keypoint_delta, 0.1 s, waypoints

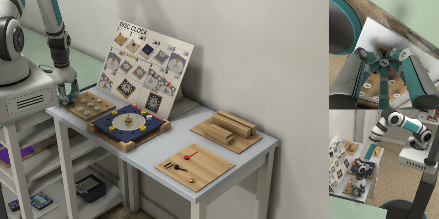R -401 896 1662, 0 100 0, 93 0 36, 21, tips 0 -18 146, 18 -6 146, 11 16 146, -11 15 146, -17 -5 146. Base. Camera 923, -1 49 87, 100 1 0

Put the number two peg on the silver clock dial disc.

R501504499516500507484500494t500505500i494501500m498497500r500501500l501499500 B500501500
